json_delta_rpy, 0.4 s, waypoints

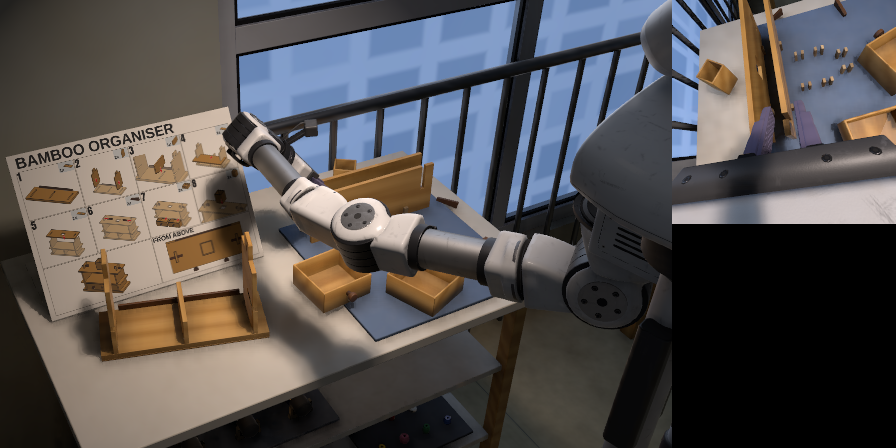R 890 -150 136, -21 -67 -71, -95 30 0, 26. Base. Camera -92 927 1081, 54 -61 -58, -74 -68 3

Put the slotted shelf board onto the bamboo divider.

{"arm": {"position": {"x": -12.7, "y": -42.3, "z": -42.7}, "rotation": {"roll": 0.0, "pitch": 0.0, "yaw": 0.1}}, "base": {"forward": 0.2, "left": 0.1, "turn_left": 0.0}}
